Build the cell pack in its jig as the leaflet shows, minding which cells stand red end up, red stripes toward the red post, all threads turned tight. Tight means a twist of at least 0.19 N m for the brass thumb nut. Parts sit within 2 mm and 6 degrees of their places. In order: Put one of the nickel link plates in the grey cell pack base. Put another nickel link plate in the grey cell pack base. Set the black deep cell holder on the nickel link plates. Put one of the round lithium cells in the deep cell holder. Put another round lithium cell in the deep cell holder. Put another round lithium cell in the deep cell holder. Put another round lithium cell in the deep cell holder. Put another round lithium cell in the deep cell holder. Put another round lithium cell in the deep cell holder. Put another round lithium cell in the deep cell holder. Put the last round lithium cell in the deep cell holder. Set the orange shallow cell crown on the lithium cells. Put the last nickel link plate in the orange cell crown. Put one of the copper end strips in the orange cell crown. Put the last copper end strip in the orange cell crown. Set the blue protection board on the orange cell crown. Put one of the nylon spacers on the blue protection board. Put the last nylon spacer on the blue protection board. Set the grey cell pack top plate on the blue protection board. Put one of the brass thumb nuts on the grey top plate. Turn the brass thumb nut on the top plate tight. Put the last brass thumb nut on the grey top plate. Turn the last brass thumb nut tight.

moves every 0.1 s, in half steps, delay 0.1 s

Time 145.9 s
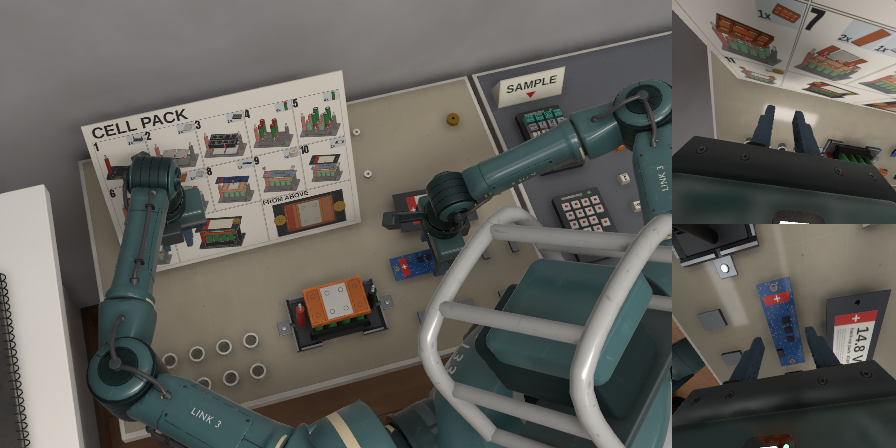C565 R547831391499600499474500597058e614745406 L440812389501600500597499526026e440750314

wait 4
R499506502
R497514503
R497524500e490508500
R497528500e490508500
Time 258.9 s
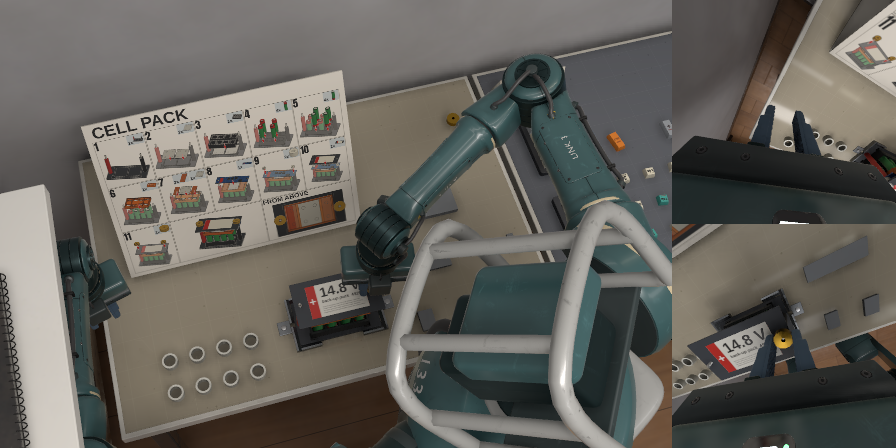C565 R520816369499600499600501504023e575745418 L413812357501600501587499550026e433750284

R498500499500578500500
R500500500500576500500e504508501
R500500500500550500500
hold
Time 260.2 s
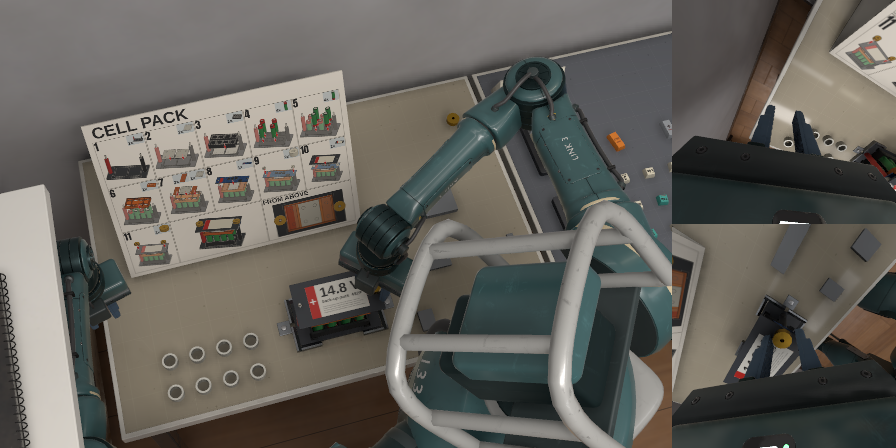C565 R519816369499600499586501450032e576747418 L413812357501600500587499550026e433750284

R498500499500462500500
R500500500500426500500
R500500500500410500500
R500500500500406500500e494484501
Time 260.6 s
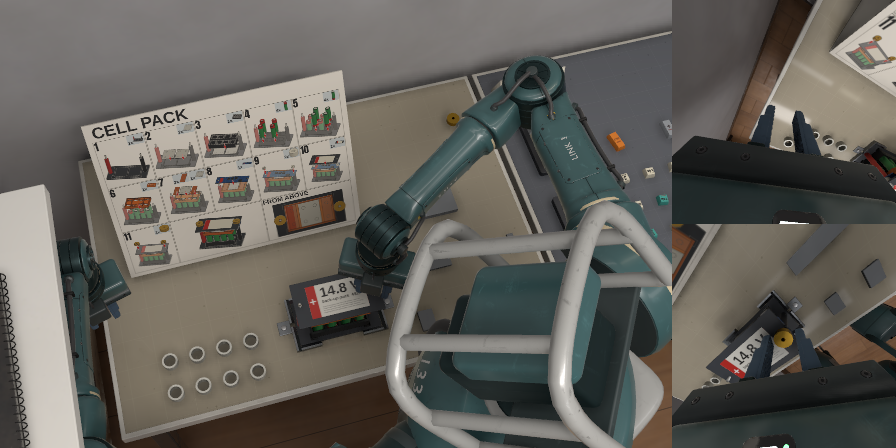C565 R519816369499600499600501493032e575746418 L413812357501600500587499550026e433750284

R499500502500408500500
R499500502502412501500
R500500500500444500500
hold
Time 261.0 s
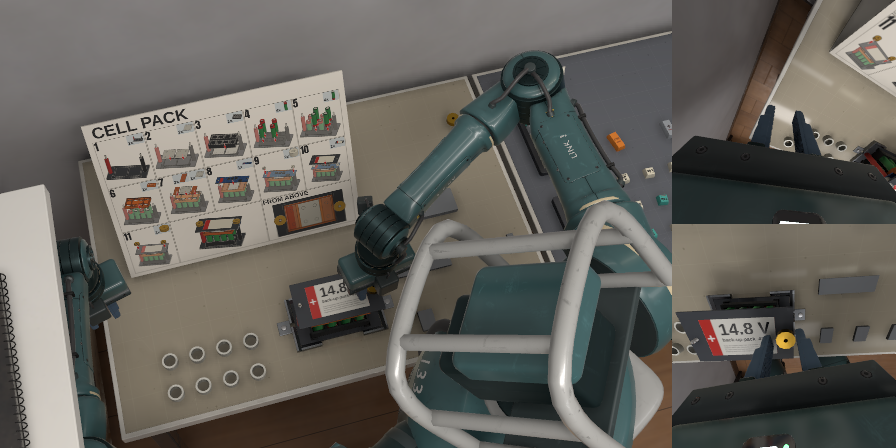C565 R519816369500600499587501549032e574743418 L413812357501600500587499550026e433750284

R500500500500498500500
R500500500500500500468
hold
hold
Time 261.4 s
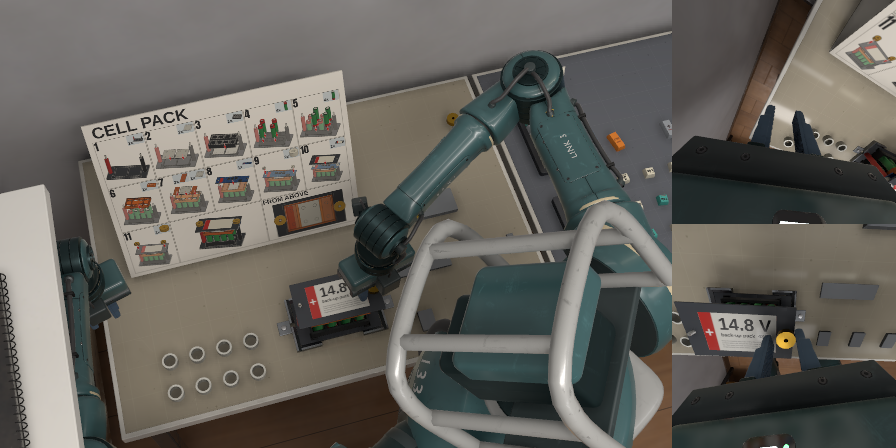C565 R520816369500600499587500550024e575743418 L413812357501600500587499550026e433750284

hold
hold
hold
R495500496500506503500
R495500496500534503500
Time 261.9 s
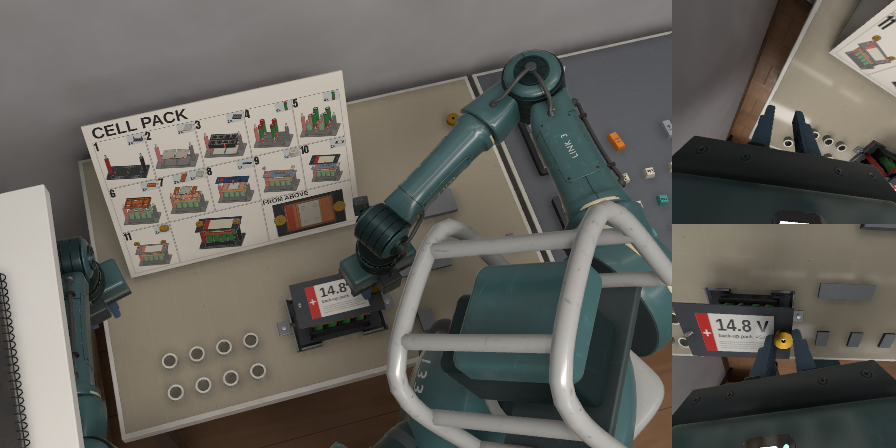C565 R520816369500600500587500549024e575743418 L413812357501600500587499550026e433750284

R495500496499566502500e500502500
R495500496497582500500
R496500499499580502500
R496500499499550502500
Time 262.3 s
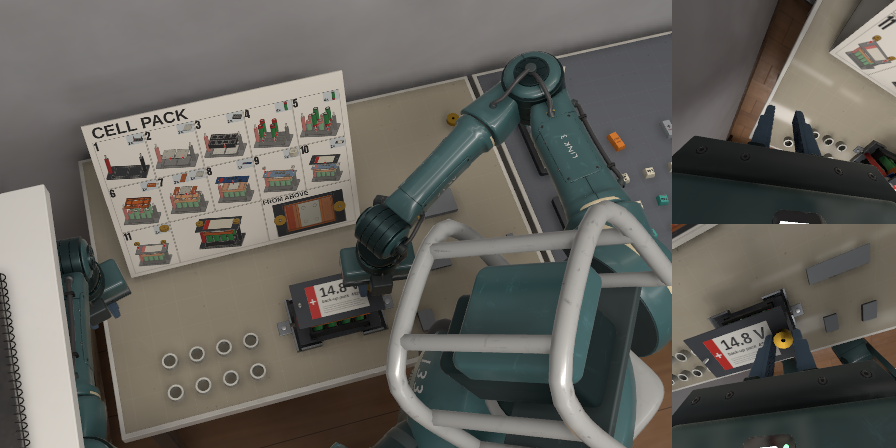C565 R520816369499600499600501499024e575745418 L413812357501600500587499550026e433750284

R498500499500520500500
hold
hold
R498500499500524500500
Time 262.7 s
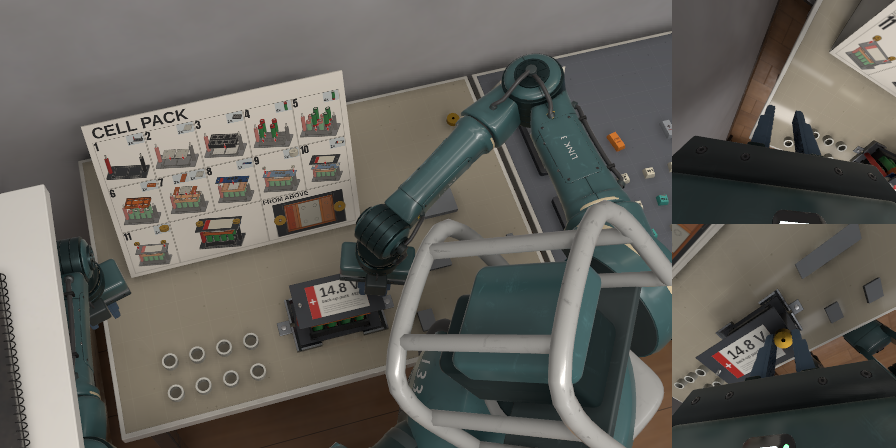C565 R519816369499600499600500491023e575745418 L413812357501600500587499550026e433750284

R498500499500548500500
R499500502500560500500
R499500502500556500500
R500500500500536500500
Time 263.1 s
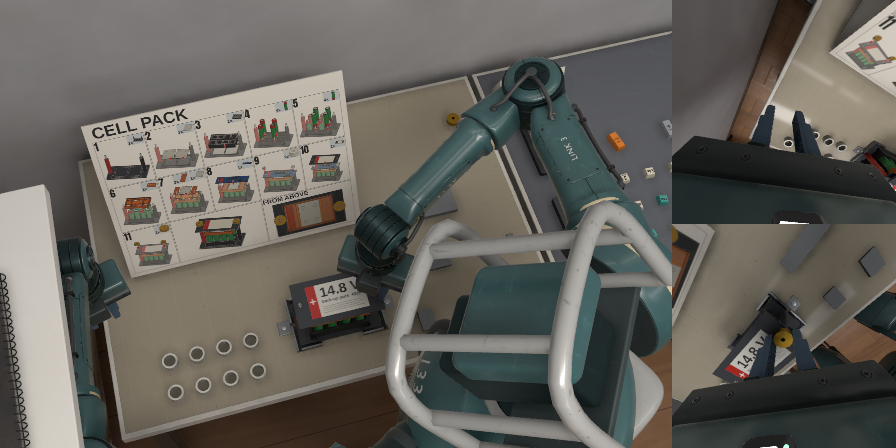C565 R519816369499600499590500456025e576747417 L413812357501600500587499550026e433750284

hold
hold
R503500500500500500510
R503500500500500500508
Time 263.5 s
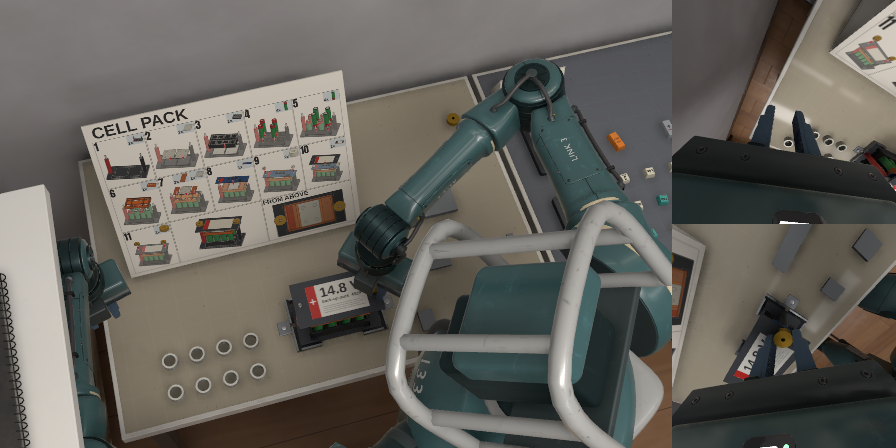C565 R519816369499600499587500450025e576748417 L413812357501600500587499550026e433750284

hold
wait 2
R498500499
R498500499500494500500
R498500499500460500500e494488501
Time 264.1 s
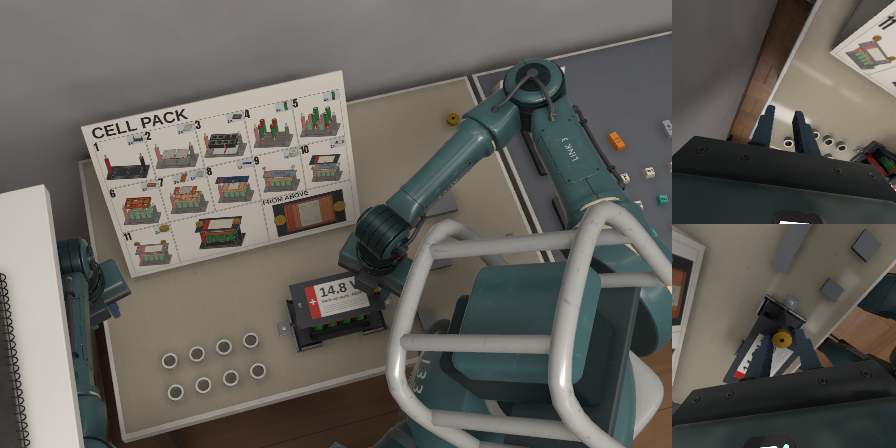C565 R519816369499600499587500451032e576748417 L413812357501600500587499550026e433750284

R500500500500426500500
R500500500500410500500
R500500500500406500500
R499498502500406500500e494482501
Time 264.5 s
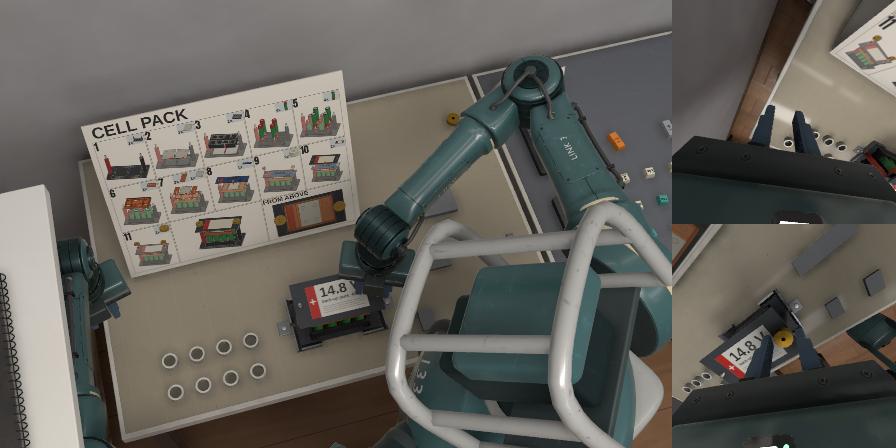C565 R519816368499600499600501502032e575745418 L413812357501600500587499550026e433750284

R500500500500412500500
R500500500500446500500
R500500500500480500500
hold
